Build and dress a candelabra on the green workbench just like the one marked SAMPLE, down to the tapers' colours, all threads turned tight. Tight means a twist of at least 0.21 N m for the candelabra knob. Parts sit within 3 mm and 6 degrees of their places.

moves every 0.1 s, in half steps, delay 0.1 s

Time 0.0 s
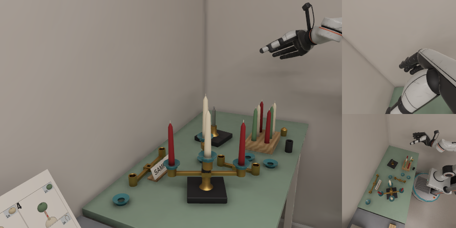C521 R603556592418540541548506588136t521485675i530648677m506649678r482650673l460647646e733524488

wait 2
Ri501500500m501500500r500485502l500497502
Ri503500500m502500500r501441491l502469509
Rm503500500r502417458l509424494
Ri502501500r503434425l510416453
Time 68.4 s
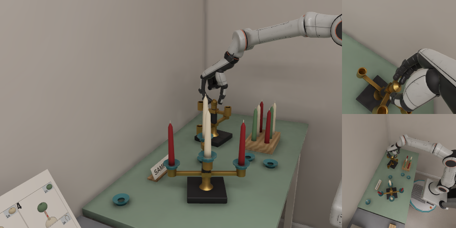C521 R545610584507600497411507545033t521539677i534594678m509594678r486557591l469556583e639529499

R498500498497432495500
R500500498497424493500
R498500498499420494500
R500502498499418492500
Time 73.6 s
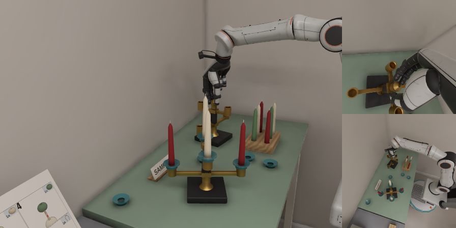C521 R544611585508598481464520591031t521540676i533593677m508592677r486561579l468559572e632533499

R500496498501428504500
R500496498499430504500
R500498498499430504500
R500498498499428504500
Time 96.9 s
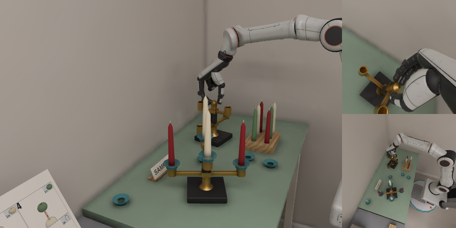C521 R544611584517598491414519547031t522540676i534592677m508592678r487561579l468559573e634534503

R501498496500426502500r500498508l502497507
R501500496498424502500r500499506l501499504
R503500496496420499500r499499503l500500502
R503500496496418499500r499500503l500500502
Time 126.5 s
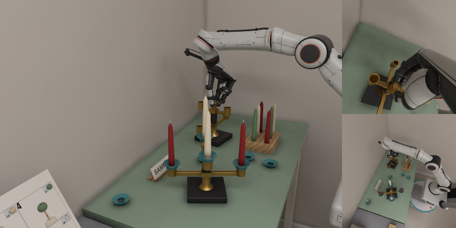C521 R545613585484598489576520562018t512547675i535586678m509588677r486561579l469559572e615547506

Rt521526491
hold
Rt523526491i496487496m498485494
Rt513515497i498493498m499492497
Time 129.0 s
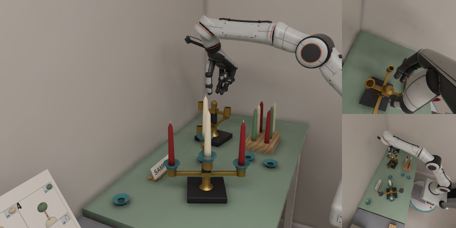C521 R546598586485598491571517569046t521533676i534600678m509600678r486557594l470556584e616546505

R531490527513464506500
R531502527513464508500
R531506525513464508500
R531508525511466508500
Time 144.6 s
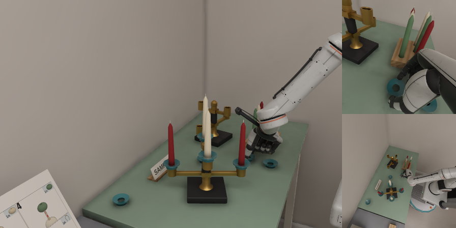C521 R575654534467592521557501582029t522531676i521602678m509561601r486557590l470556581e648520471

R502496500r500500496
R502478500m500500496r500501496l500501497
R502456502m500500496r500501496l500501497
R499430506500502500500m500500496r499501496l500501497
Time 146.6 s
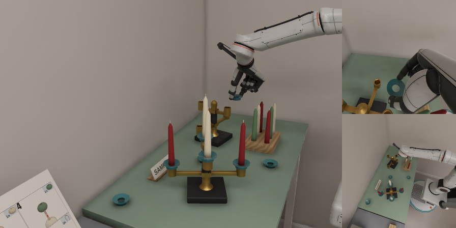C521 R571606587473593526575503566030t521531677i522602678m509564589r485561579l469559572e645523484

R488562555504508501500
R485550534504506501500
R487534520
R493516507
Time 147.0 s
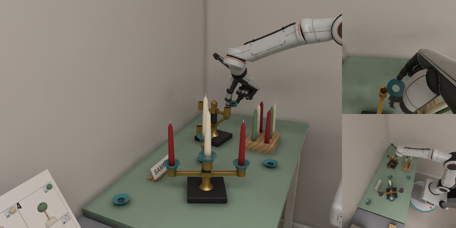C521 R569618600476592529579502561030t521531677i522602678m509564589r485561579l469559572e636528493

hold
hold
hold
hold
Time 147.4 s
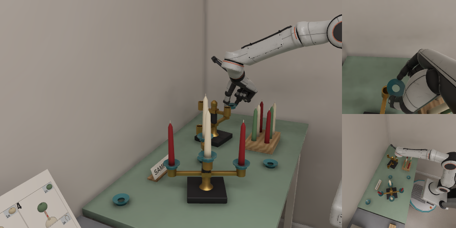C521 R568620601475592531579501561030t521531677i522602678m509564589r485561579l469559572e635529494

Rt502509498
hold
hold
R490500511
R480504523498500500500
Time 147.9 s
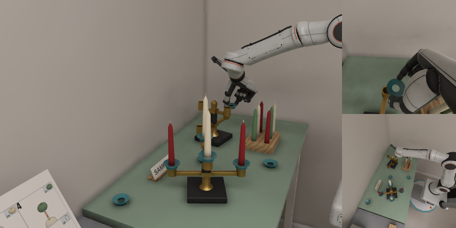C521 R568621601475592531579501561030t522531676i522602678m509564589r485561579l469559572e635529494

R480512525496500499500
R487516518
R495518509
R500520502
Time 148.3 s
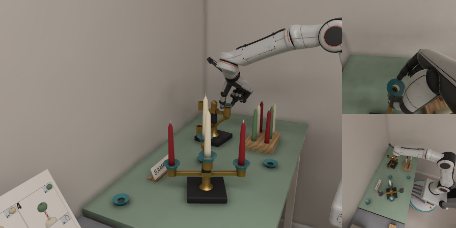C521 R564623606476593529579502561030t522531676i522602678m509564589r485561579l469559572e630533499

R502522498
R500520498t500507499i500493499
R500510500t500502500i500498500
Rt500499500i500501500
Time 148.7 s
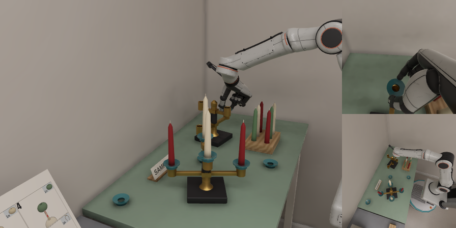C521 R564628606476593529579502561030t522531676i521602678m509564589r485561579l469559572e629535500

Rt500499500
Rt500498500i500502500
Rt500498500i500502500
Rt500495500i500505500m500499503r500499502l500499502
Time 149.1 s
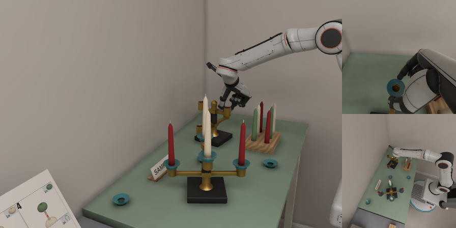C521 R564628607476592529579502561033t522529676i521604678m509564589r485561579l469559572e629535500

Rm500499508
Rm500499508r500497508l500499506
Rm500500509r500498505l502496506
R505484495m500499507r501496506l502498507
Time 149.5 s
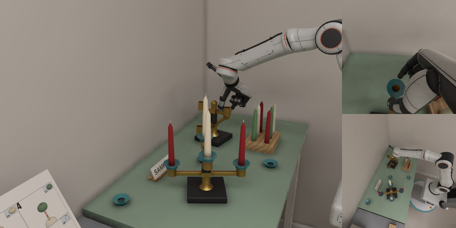C521 R564628607476592529579502561040t522525676i521609678m509563596r486559583l468558575e629535500

R510464487m500499506r501497505l501499506
R517444480500494500500t499497500i500502500m500499504
R522432473500486500500r500500502l500500503
R528424460500480500500r499501502
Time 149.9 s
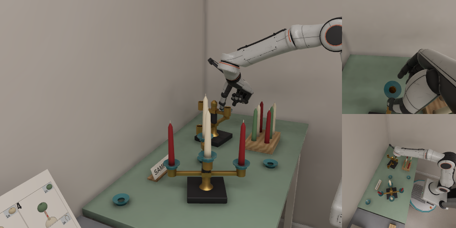C521 R565622604475592529578502562040t522524676i521610678m509562604r487555591l470556583e632531497

R531426440500474500500
R529440423502472500500r500501502
R526456407502472500500
R512476401500470500500r500501501
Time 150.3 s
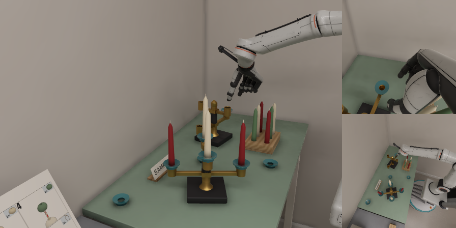C521 R571607592470592525565501576043t521522676i521611678m509562605r486556593l469556585e648522483

R499488397500468500500
R484500399500468502500
R468506400500466502500
R455518407498466502500
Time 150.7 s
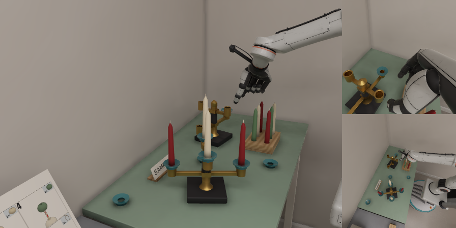C521 R571604570464591519546500589043t521522676i521611678m509562605r486557594l469556585e663518469

R445528415498468502500
R440542423498470502500
R440550429498474502500
R440560437497476504500
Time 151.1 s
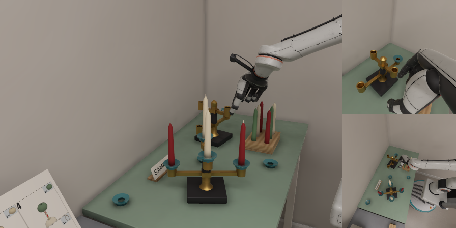C521 R559609551460591511524499597043t521522676i521611678m509562605r486557594l469556585e667518466

R440568443497478504500
R442576451497482504500
R443582458497484504500
R450582471498486502500
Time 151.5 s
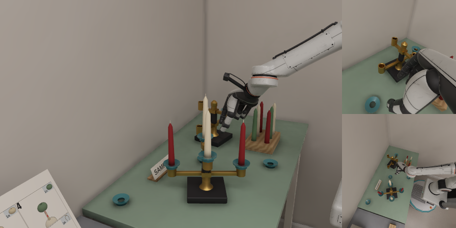C521 R546624538458591504509500600043t521522676i521611678m509562605r486557594l469556585e659518469

R454578479500486502500
R465564489499490504500
R479546495500494502500
R488526500
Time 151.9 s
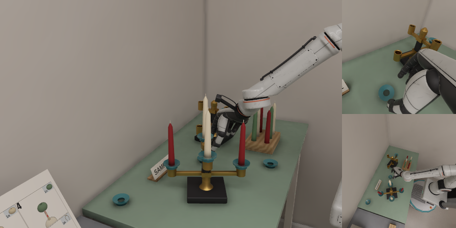C521 R536640533457590500499500600043t521522676i521611678m509562605r486557594l469556585e646521473

hold
R500500500500500502500
hold
hold
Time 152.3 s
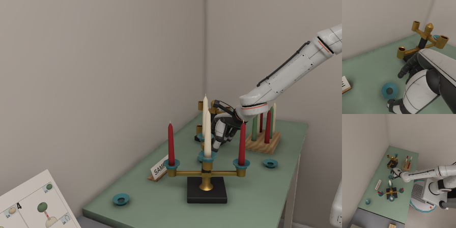C521 R535643532457590499498500600043t521522676i521611678m509562605r486557594l469556585e643522474

R498508502
R492522501
R486532500498500500500
R482534499t500502500i500498500
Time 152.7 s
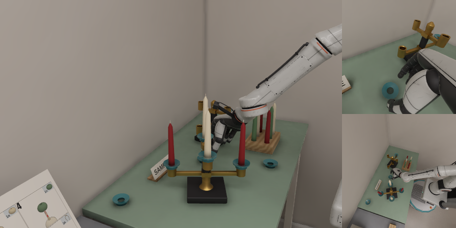C521 R534646533457590499498500600043t521522676i521611678m509562605r486557594l469556585e641523475

R486530500t500507500i500493500
R490526499t500513500i500487500
R494514499t500512500i500488500
R500506500t500499500i500498499
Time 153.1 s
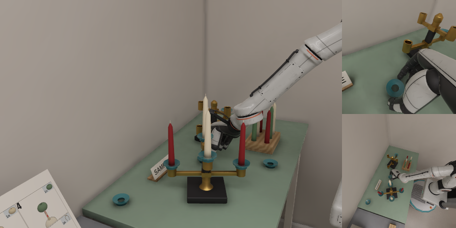C521 R530653533457590498498501600032t521529676i521604678m509562605r486557594l469556585e634525477

R502502500t501502499i501495498m500500499r500500499l501500499
Rt501506499i501491498m500500496r500500496l501500496
Rt501510499i501490499m500500495r500500496
Rt500510499m500500495r500500496l501501496
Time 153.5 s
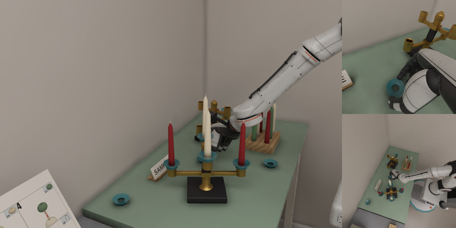C521 R530654533457590498498501600031t522529676i522601678m509562603r486557592l470556583e633526477

Rt500510498m500500495r500500496l501501496
R502484500m500500496r500501496
R502462502500502500500m500500496r500501496l500501497
R503434510500504500500i501490498m500500496r500501496l500501497
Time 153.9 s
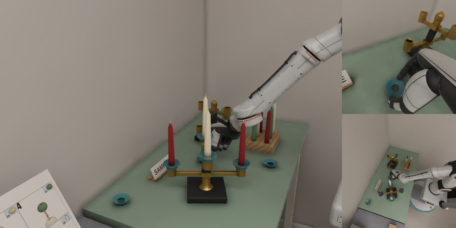C521 R530653533457590498498501600030t521530676i522601678m509562597r486557586l470557578e634525477

R507416519500506498500m500500496r499501496l500501497
R513406536498510498500m500501496r499501497l500501497
R515408551498512498500
R519416565498516498500m500502498r500502498l500501498
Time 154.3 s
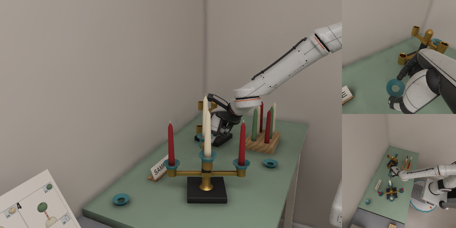C521 R531636537457590500503501600030t521530676i522601678m509562591r486558582l469558574e643522475

R524422574500522498500
R525442576500526498500
R519456578502526500500m500500499r499502499
R508482560504520501500
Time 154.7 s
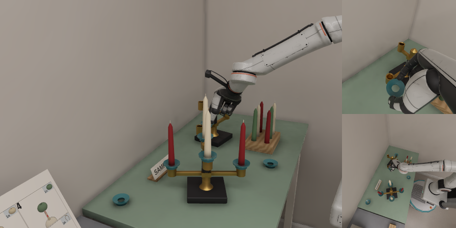C521 R536620552459591506518502598031t521530676i522601678m509564589r486560580l469559572e646521476

R493510533504512501500
R488516514
R495508505502504500500
hold
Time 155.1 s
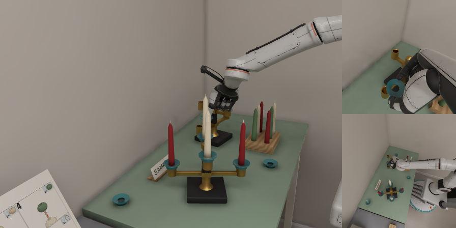C521 R535620561460591511528501596031t521530676i522601678m509564589r485561579l469560572e642523479

R502498498
hold
R490502503500500502500
R475508506
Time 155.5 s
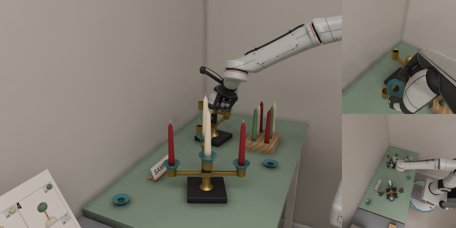C521 R535620561459591512529500596031t521530676i522601678m509564589r485561579l469559572e641523479

R471514506500500502500
R475516505
R485518504
R496520501500500502500
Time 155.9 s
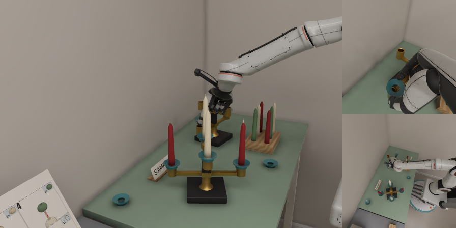C521 R529623562459590511529501596031t521530676i522601678m509564589r485561579l469559572e636525481

R500522500
R502520498t501509499i500492499
R502514498t500504500i500496500
Rt500499500i501500500
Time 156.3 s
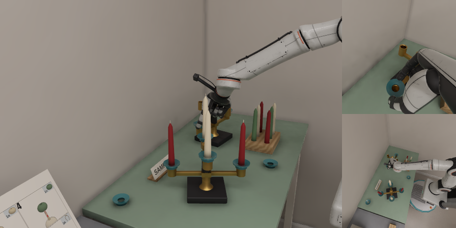C521 R528628562458590511529502596031t521530676i521601678m509564589r485561579l469559572e633526482

Rt500499500i501501500
R502500500t500498500i500501500
Rt500498500i500502500
Rt500496500i500504500
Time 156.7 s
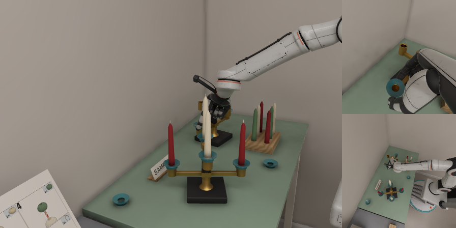C521 R528629562458590511529501596035t521527676i522603678m509564589r485561579l469559572e633527482

Rt500496500i500506500m500498507r500498506l501498505
Rt500498500m500499508r500498505l500498504
Rm500500508r500497509l501497508
R504496501m500500509r500500505l500500505
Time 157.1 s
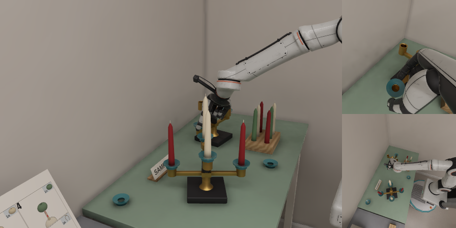C521 R528629562458590511529501596040t521524676i522609678m509562596r485559585l469557577e633527482

Rm500499508r500501505l500501504
Rr500500503l501500502
Rm500500502r500500503
Rr500499502l501499501
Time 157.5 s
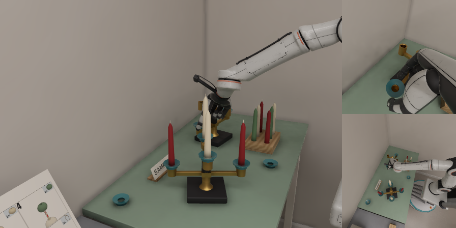C521 R528629563458590511529501596040t521524676i522609678m509562605r486558592l469557583e634526482

R504492499r500499502l500499502
R512476498
R523462491t500498500i499502500l501500501
R535456479498508500500
R544466464496512497500i500501500
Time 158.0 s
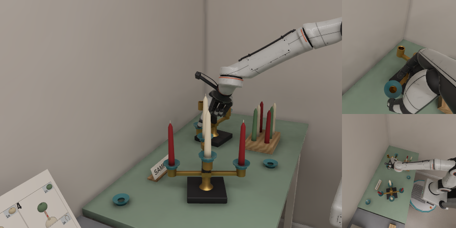C521 R531625562458590511529501596041t521524676i522610678m509562605r486557594l469556584e637525481

R554490445494510497500
R564512432492510497500
R573524428492510497500
R577526430492514497500
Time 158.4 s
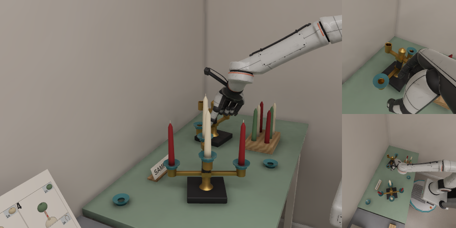C521 R542622551460591512537504593043t521522676i521611678m509562605r486557594l470556584e646521475

R580526435492520497500
R581522441495526495500
R587522444497532495500
R589520446497534495500
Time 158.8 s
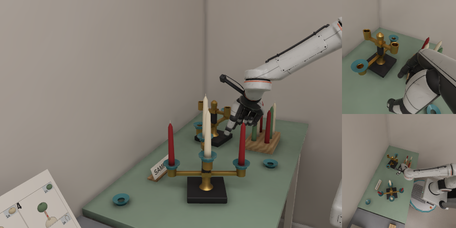C521 R559627537462592514550507586043t521522676i521611678m509562605r486557594l470556584e657519469

R591522446499532494500
R589524446501532494500
R584526447501530494500
R580530449501528494500
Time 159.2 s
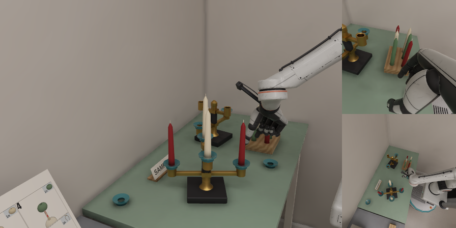C521 R578632525469592523569506572043t521522676i521611678m509562605r486557594l470556584e664518467

R571538454503526494500
R558542464503524494500
R531538482499518494500
R513530496497514495500
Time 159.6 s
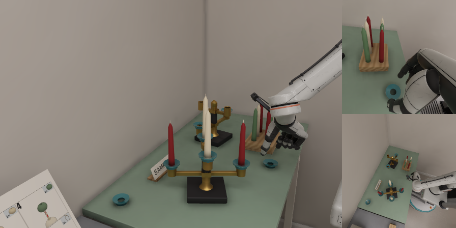C521 R593639516476592531582502557043t521522676i521611678m509562605r486557594l470556584e664518466

R504516501
hold
hold
R500498502500500500500
